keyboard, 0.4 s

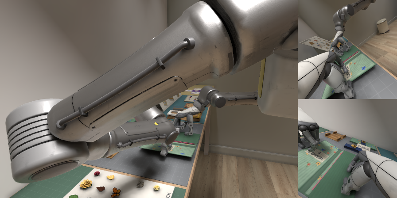R 144 415 838, -14 94 -31, -94 -3 34, 9, tips 17 33 121, 18 69 123, 7 47 78, -11 44 70. L 61 398 679, 6 99 13, -39 14 -91, 15, tips 16 -27 122, 18 -69 122, 7 -48 71, -11 -45 63. Camera 426, -1 27 96, 100 4 0

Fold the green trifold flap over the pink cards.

R> z2 L> r5 w1 x15 thumb 0 -1 0 index 0 1 0
